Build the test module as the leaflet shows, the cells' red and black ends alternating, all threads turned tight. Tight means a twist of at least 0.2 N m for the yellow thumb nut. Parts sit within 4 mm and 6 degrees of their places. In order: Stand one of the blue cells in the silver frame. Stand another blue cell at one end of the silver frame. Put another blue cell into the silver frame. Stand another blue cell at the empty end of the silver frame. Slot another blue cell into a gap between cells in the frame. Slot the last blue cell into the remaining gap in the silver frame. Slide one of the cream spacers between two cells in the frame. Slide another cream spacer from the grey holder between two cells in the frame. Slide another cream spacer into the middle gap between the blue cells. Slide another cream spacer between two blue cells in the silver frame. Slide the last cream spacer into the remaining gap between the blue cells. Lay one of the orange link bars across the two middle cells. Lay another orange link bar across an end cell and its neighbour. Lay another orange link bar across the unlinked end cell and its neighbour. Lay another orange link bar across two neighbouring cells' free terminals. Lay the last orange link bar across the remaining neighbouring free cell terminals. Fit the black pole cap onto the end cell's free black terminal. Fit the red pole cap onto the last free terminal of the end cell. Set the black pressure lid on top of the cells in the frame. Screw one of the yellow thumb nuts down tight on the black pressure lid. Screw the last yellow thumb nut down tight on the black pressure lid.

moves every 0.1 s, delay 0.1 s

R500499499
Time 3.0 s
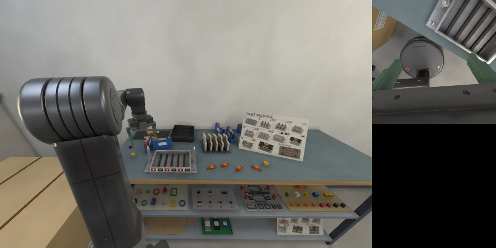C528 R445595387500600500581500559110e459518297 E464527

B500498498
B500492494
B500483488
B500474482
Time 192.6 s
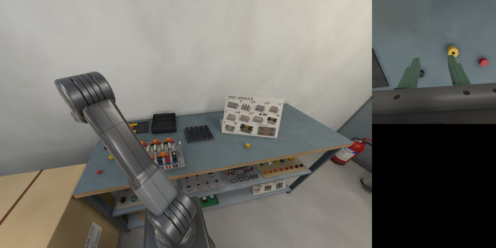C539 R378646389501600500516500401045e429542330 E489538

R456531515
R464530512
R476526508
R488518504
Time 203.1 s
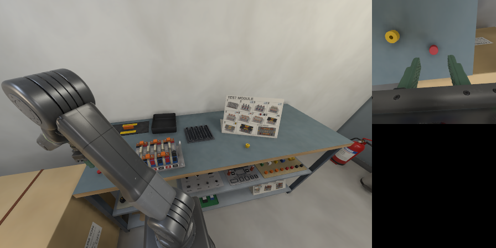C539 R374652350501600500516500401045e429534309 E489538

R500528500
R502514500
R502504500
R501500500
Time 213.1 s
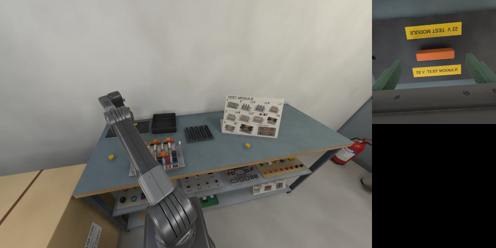C539 R378654450497599513598500520104e425583362 E489538

R502507499
R502516498501500500500
R502525498
R502528498
R502525499
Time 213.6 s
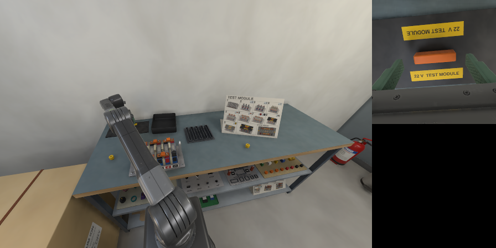C539 R379662450497599514598500520104e425585363 E489538

R502517499
R502508499
hold
R501499499
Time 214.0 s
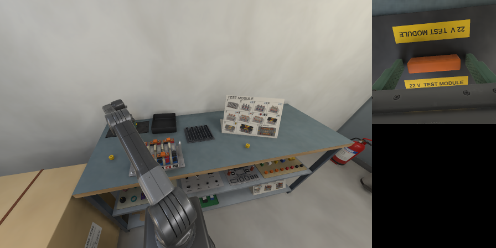C539 R379669450497599514598500520104e424587363 E489538

R501499499500500500466
hold
hold
hold
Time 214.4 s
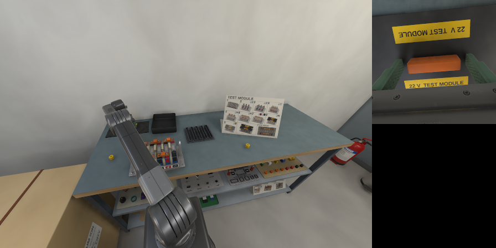C539 R379669450497599514598500520101e424587363 E489538

hold
hold
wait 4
R501487499
R502473499
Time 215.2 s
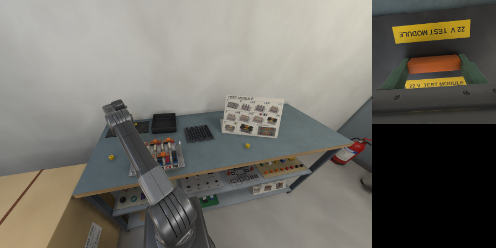C539 R379669450497599514598500520080e424586363 E489538

R504457496
R509450490
R519450480
R529456470
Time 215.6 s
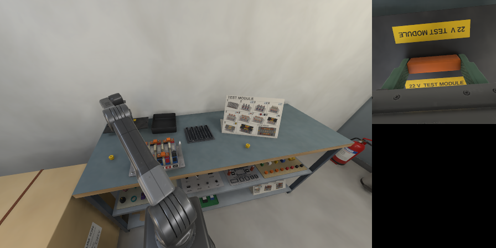C539 R381651447497599514598500520080e429570358 E489538

R536463463
R539470460
R541476458
R542480457
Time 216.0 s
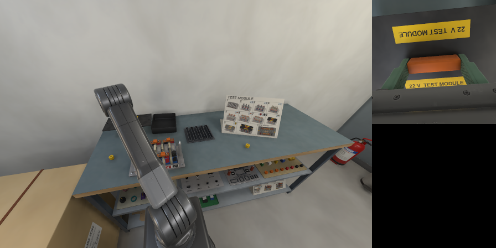C539 R397637431497599514598500520080e441544344 E489538

R543483457
R543485457
R542487456
R542488455
